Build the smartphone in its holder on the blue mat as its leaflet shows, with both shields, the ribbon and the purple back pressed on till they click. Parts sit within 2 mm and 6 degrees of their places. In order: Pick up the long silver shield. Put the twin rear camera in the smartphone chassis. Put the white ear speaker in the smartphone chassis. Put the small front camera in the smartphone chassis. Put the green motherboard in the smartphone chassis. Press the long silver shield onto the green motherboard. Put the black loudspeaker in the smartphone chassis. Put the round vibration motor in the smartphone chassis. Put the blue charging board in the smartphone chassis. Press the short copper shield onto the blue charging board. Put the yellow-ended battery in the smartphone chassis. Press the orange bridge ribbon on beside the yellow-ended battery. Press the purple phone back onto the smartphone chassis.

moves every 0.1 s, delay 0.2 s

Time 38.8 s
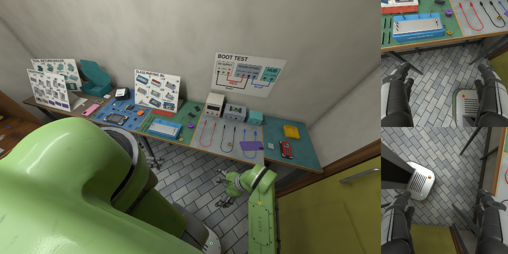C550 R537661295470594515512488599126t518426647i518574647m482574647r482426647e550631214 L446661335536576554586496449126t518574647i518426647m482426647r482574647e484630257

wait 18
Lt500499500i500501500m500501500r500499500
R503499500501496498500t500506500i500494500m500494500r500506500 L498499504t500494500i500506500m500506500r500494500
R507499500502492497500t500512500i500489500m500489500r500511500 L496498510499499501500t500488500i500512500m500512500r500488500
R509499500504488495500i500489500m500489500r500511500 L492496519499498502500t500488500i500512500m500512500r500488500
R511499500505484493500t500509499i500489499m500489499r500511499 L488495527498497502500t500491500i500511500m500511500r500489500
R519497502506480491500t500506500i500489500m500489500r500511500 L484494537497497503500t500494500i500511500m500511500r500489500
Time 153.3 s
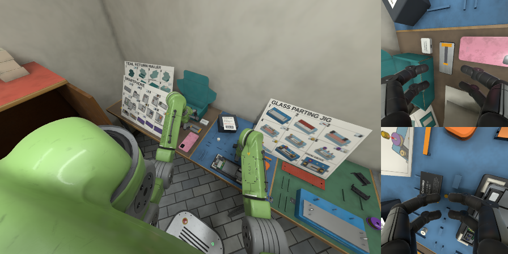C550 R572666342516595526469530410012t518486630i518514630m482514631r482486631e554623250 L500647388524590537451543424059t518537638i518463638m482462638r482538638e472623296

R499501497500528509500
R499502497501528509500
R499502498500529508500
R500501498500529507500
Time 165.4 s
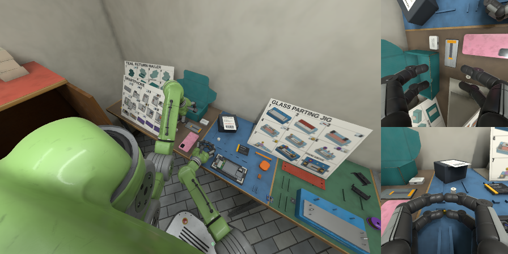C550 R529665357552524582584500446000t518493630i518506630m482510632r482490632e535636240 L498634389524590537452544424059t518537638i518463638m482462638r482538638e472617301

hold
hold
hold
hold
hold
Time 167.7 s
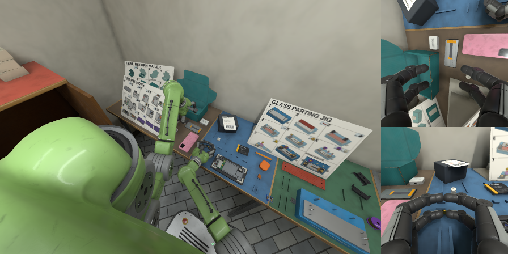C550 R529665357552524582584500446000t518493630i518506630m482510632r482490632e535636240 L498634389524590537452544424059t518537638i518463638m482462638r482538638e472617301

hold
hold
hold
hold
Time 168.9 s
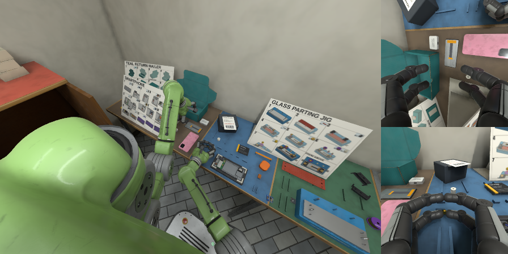C550 R529666357552524582584500446000t518493630i518506630m482510632r482490632e535636240 L498634389524590537452544424059t518537638i518463638m482462638r482538638e472617301

R501504498
R500503498
hold
R500500499
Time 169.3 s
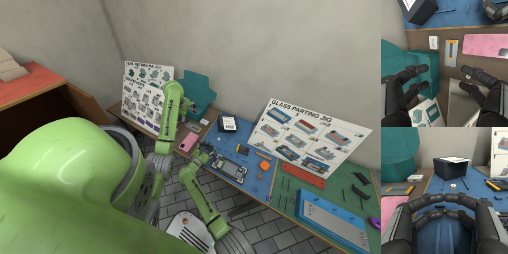C550 R530669357552524582584500446000t518493630i518506630m482510632r482490632e535637240 L498634389524590537452543424059t518537638i518463638m482462638r482538638e472617301

hold
hold
hold
hold
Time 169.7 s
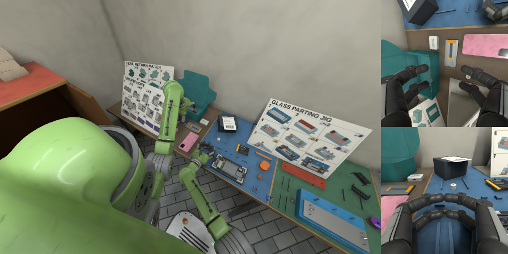C550 R529669357552524582584500446000t518493630i518506630m482510632r482490632e535637241 L498634389524590537452544424059t518537638i518463638m482462638r482538638e472617301

Rr500504497
Rt500499500i500501500m500498498r500502498
Rt500496500i500505500m500501498r500499498
Rt500494501i500507501m500504499r500497499
Rr500496500
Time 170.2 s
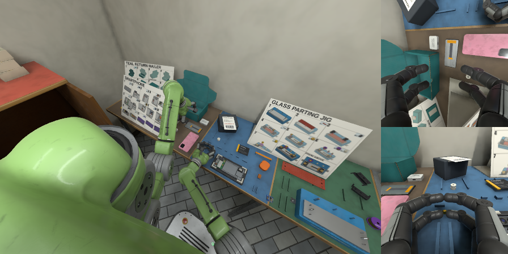C550 R529670357552524582584500446000t518492630i518507630m482510631r482490631e535637241 L498634389524590537452544424059t518537638i518463638m482462638r482538638e472617301

Ri500504501m500504501
Rm500504500r500497500
Rt500499500m500503500r500497500
hold
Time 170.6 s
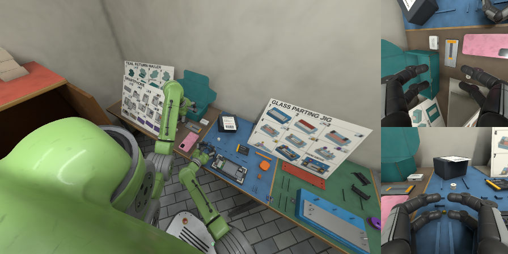C550 R529670357552524582584500446010t518487631i518513631m482513631r482487630e535637241 L498634389524590537452544424059t518537638i518463638m482462638r482538638e472617301

Rr500499501
hold
R500498498
R499496497m500500501
R499493497r500501500
R499492498m500499500
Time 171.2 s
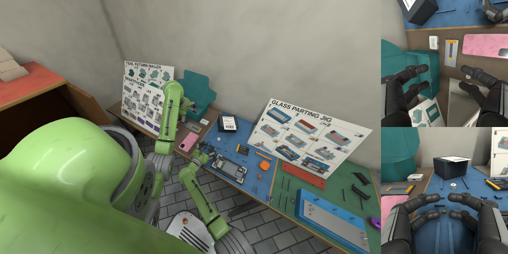C550 R529669356552524582584500446012t518486631i518514631m482515630r482485631e535637240 L498634389524590537452544424059t518537638i518463638m482462638r482538638e472617301

R500491498
R500490498
R500493498m500499500
hold
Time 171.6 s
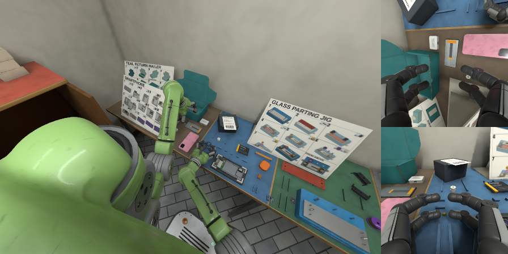C550 R529666356552524582584500446012t518486631i518514631m482515631r482485631e535636240 L498634389524590537452544424059t518537638i518463638m482462638r482538638e472617301

hold
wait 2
R501499500497500501500t500505500i500495500m500495500r500505500
R502498501494500503500
R503497502491500506500i500495500m500495500r500505500
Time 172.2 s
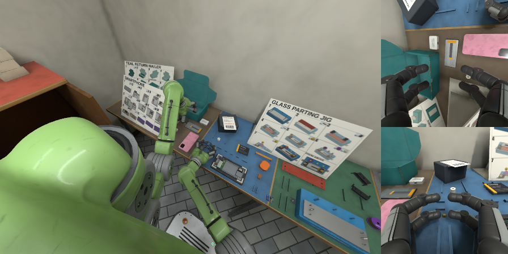C550 R529665356552525582584500446012t518486631i518514631m482514631r482486631e535636239 L498634389524590537452543424059t518537638i518463638m482462638r482538638e472617301

R503498502488500508500t500504500i500495500m500495500r500505500
R503498503485500510500i500495500m500495500r500505500
R503498504484500511500t500504500m500495500r500505500
R503498505483500511500t500500499i500499499m500499499r500502499
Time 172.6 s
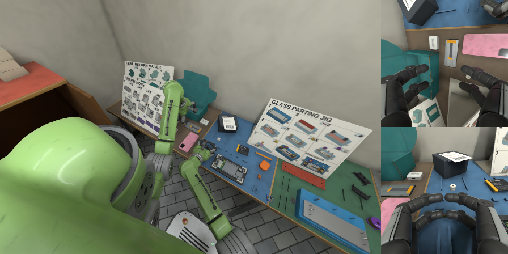C550 R530665357549540577584500446000t518492631i518508631m482508631r482492631e536634241 L498634389524590537452544424059t518537638i518463638m482462638r482538638e472617301

R503499504483500511500t500503498i500495497m500495497r500505497
R503500504483500511500t500502498
R503501504483500512500
R504501504482500512500m500496498
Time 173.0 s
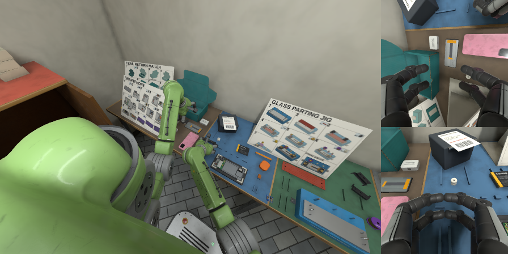C550 R531666359541564564584500446000t518493630i518506631m482506631r482494631e536628247 L498634389524590537452544424059t518537638i518463638m482462638r482538638e472617301

R504503504482500511500
R504503504483500511500
R503504503483500511500i500497498m500497498r500503498
R503503502486500510500
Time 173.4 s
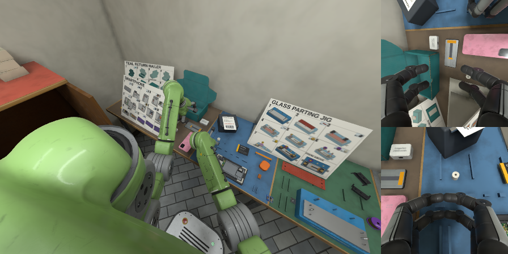C550 R532668361528586543584500446000t518493630i518505630m482506631r482494631e536619259 L498634389524590537452544424059t518537638i518463638m482462638r482538638e472617301

R502503501489500508500
R502502500492500505500t500501499
R501501500495500503500
R501502499 L500499498
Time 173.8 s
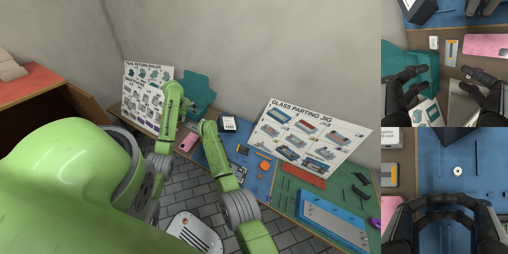C550 R532670361519594529584500446000t518493630i518505630m482506630r482494631e538614266 L498634389524590537452543424059t518537638i518463638m482462638r482538638e472617300

R500504499
R500505498
R500504498m500498498
R500502497r500502498
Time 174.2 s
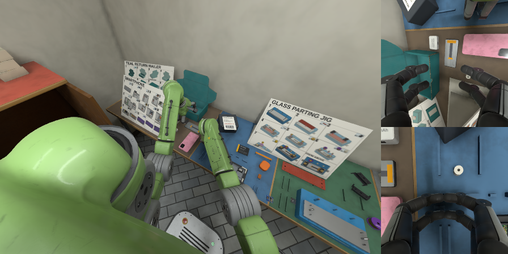C550 R532672361517595526584500446000t518493630i518505630m482506630r482494631e538613269 L498634389524590537452544424059t518537638i518463638m482462638r482538638e472617300

R499501497
R499499497
R499499496i500498499
R498499496t500501499
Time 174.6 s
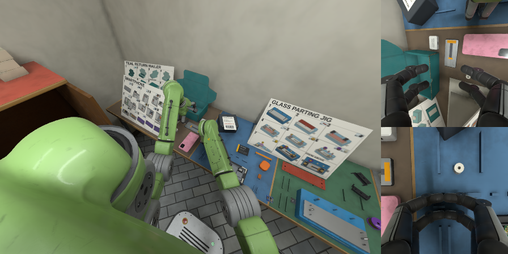C550 R532673361517595526584500446000t518493630i518505630m482506630r482494630e538614268 L498634389524590537452543424059t518537638i518463638m482462638r482538638e472617300

R498499496m500498499
R499499496
R499499496
R499497497
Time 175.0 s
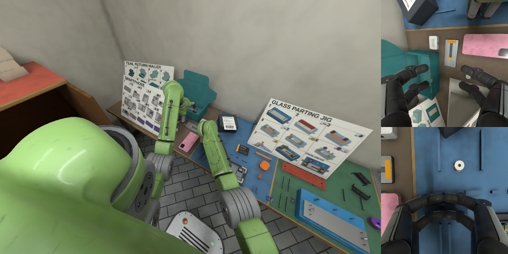C550 R531673360517595526584500446000t518492630i518505630m482506630r482493630e538614267 L498634389524590537452544424059t518537638i518463638m482462638r482538638e472617300

R499494498
R499494497501500499500t500499500i500501499m500501500r500499500
R499495495504500498500t500495500i500506500m500506500r500495500
R497494493506500496500t500493501i500509501m500509501r500492501
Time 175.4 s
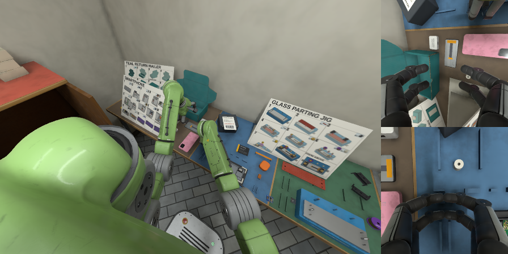C550 R531671359517595526584500446000t518492630i518505630m482506630r482493630e538614267 L498634389524590537452543424059t518537638i518463638m482462638r482538638e472617300

R495493491508500495500i500508501
R495493491509500494500t500497500m500504500
R496494491509500495500i500502500m500501500
R497495494506500496500
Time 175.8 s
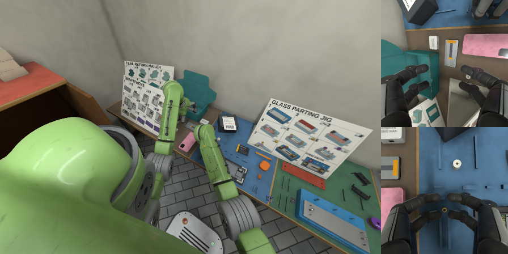C550 R529669357522591535584500446012t518486631i518513631m482514631r482486631e537617262 L498634389524590537451543424059t518537638i518463638m482462638r482538638e472617300

R498497496504500497500t500501500
Rm500499500r500501499
Ri500499499
Ri500499500r500501500
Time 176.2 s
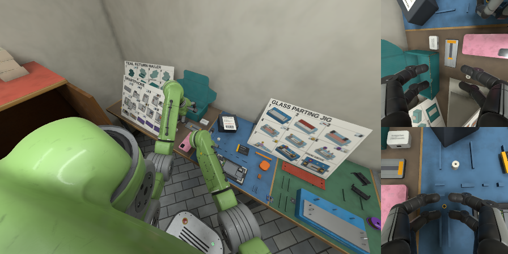C550 R528667355527587542584500446013t518486630i518514631m482515630r482485631e536620256 L498634389524590537451543424059t518537638i518463638m482462638r482538638e472617301

Ri500499500
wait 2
R502503501
R503508503499500501500
R503510503
R503508503499500501500
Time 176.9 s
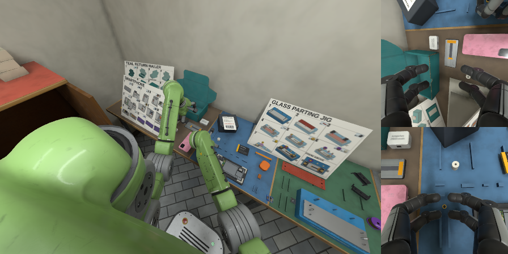C550 R529668356527586542584500446011t518486630i518513631m482514630r482486631e536620256 L498634389524590537452544424059t518537638i518463638m482462638r482538638e472617301

R503507502
R502506502
hold
R501501499
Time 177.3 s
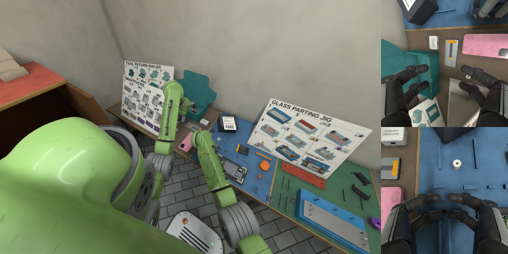C550 R530672357526588541584500446011t518486630i518513631m482514630r482486631e536620258 L498634389524590537452543424059t518537638i518463638m482462638r482538638e472617300

hold
Rt500505500i500495500m500495500r500505500
R500499499
Ri500495500r500505500
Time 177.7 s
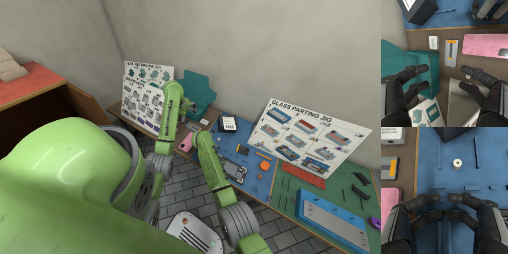C550 R530673358526588541584500446010t518487630i518513631m482513630r482487631e537621258 L498634389524590537452544424059t518537638i518463638m482462638r482538638e472617300

Rt500504500i500495500m500495500r500505500
Ri500495500m500499500r500501499
Rt500504500m500500499
R501498499t500500499i500498499m500497498r500503498
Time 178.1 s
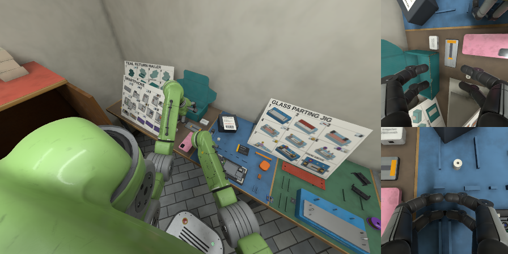C550 R530673358526588541584500446000t518493631i518507631m482510632r482490632e536621258 L498634389524590537452544424059t518537638i518463638m482462638r482538638e472617301

R501494499t500500498i500497497m500495497r500505497
R500490499m500495498r500505498
R500487498t500501499
R500485498i500498499
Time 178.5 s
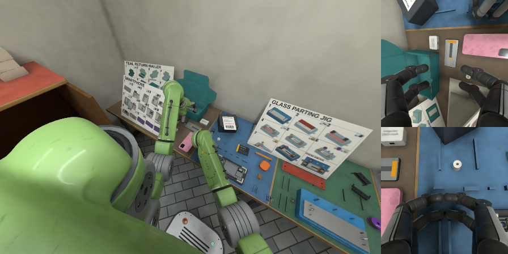C550 R530672358526588541584500446000t518492630i518506630m482510631r482490631e537620258 L498634389524590537452543424059t518537638i518463638m482462638r482538638e472617300

R500484499
R500489499
R500494499
hold
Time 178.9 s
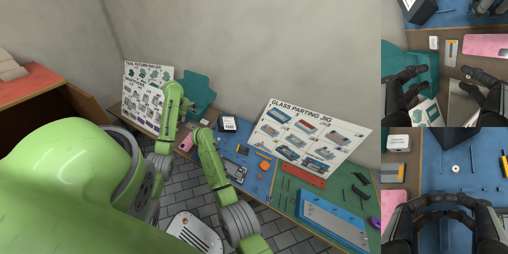C550 R530666358526587541584500446000t518492630i518505630m482510631r482490631e536619258 L498634389524590537452544424059t518537638i518463638m482462638r482538638e472617301

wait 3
R504496494 L499501499
R509493489500501501500 L498503501
R515491481500501502500 L496505502
R520490475499500502500 L496507502
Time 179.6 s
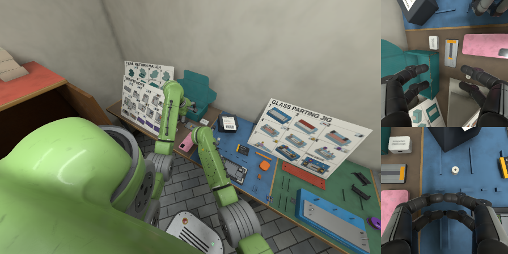C550 R531665356526588541584500446000t518492630i518505630m482510631r482490631e537619257 L497635389524590536451543424059t518537638i518463638m482462638r482538638e472618300

R525492467499500503500 L495509502
R529495461499500504500 L493511503
R532498458499500505500 L491512505
R534499458498500504500 L491514506
